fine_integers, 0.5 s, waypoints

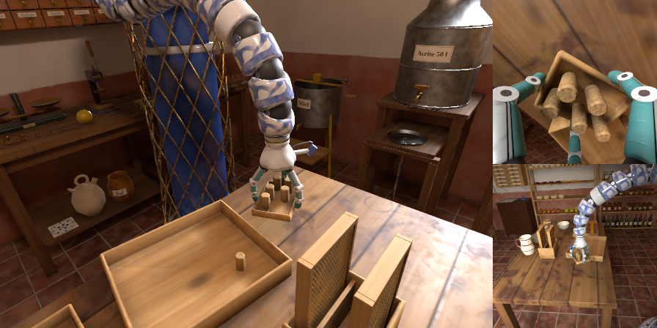R 645 365 100, -3 4 -100, 93 -37 -4, 106, tips 0 -57 147, 55 32 147, -55 31 147. Camera 1280 285 539, -88 -1 -48, 2 100 -5
64521,36501,9978,-25599,-17317,21,10616,0,-5669,14734,5501,3189,14692,-5475,3110,14685

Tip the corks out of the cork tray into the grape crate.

69789,30437,11587,-28075,-11694,-1,9107,0,-5074,14735,2514,2553,14496,-2375,2517,14484
